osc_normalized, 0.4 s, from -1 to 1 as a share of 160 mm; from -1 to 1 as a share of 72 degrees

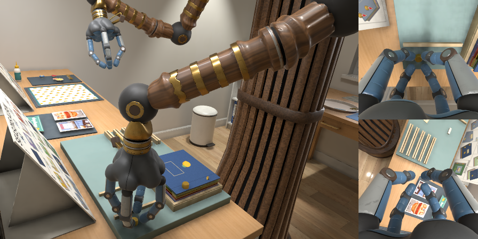R 525 -375 283, 1 50 -87, 94 -31 -17, 25, tips 0 -23 179, 22 0 179, 0 22 179, -22 0 179. L 716 211 56, 0 0 -100, -71 -70 1, 26, tips 0 23 179, 22 0 179, 0 -23 179, -23 0 179. Base. Camera 979 675 531, -58 -72 -38, -80 59 10

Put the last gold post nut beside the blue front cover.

[0.000, 0.000, 0.000, 0.000, 0.000, 0.000, 0.74, 0.000, 0.000, 0.000, 0.000, 0.000, 0.000, 0.000, 0.000, 0.000, 0.000, 0.000, 0.000, 0.001, -0.002, -0.059, 0.000, 0.000, 0.000, 0.73, 0.000, 0.000, 0.000, 0.000, 0.000, 0.000, 0.000, 0.000, 0.000, 0.000, 0.000, 0.000, 0.000, 0.000, 0.000]
